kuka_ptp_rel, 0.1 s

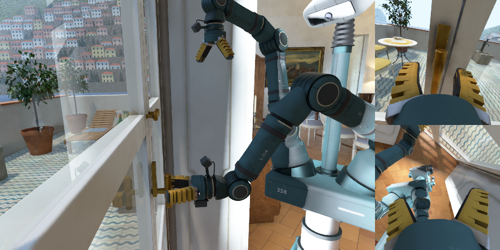R joints 37 -17 25 87 -13 104 -17, 311 -345 1459, 0 0 -100, 0 -100 0, 87. L joints -44 69 -9 94 -5 -59 -4, 592 -305 1085, 71 -70 0, -70 -71 0, 62. Torso joints 188. Camera 989 119 1391, -73 -65 -20, -66 75 -2

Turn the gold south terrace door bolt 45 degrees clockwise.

L: PTP_REL {A1 -0.01, A2 0.18, A3 0.03, A4 -0.23, A5 0.06, A6 0.04, A7 -0.03}
L: GRIP(44.7)
